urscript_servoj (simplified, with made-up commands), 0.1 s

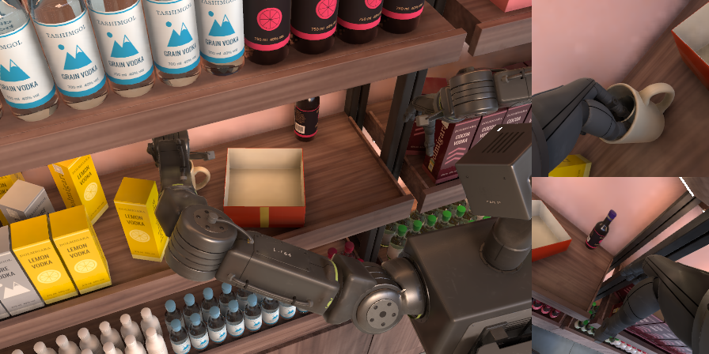R joints 161 19 -106 114 118 -75 86, 348 12 272, 0 0 -100, 100 0 0, 81, tips 13 -10 103, 18 89 104, 3 90 105, -11 90 102, -24 88 86. L joints -27 120 12 86 111 -42 5, 540 490 73, -7 7 -99, -100 0 7, 4, tips 13 -29 105, 20 -42 106, 5 -48 105, -9 -36 47, -18 -35 43. Torso joints 858. Camera -334 500 1034, 64 -17 -75, -25 -97 0
right: servoj([2.8043, 0.3375, -1.8468, 1.9895, 2.0638, -1.3097, 1.5086])
right: rq_move(0)
right: set_thumb([0.013, -0.010, 0.103])
right: set_index([0.018, 0.089, 0.104])
right: set_middle([0.003, 0.090, 0.105])
right: set_ring([-0.011, 0.090, 0.102])
right: set_little([-0.024, 0.088, 0.086])
left: servoj([-0.4799, 2.0860, 0.2140, 1.4976, 1.9418, -0.7417, 0.0820])
left: rq_move(242)
left: set_thumb([0.013, -0.029, 0.105])
left: set_index([0.020, -0.042, 0.106])
left: set_middle([0.005, -0.048, 0.105])
left: set_ring([-0.009, -0.036, 0.047])
left: set_little([-0.018, -0.035, 0.043])
set_torso([0.858])

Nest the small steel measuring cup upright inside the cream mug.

left: servoj([-0.4774, 2.0847, 0.2124, 1.4990, 1.9404, -0.7416, 0.0822])
left: rq_move(223)
left: set_thumb([0.013, -0.025, 0.105])
left: set_index([0.020, -0.049, 0.107])
left: set_middle([0.005, -0.052, 0.105])
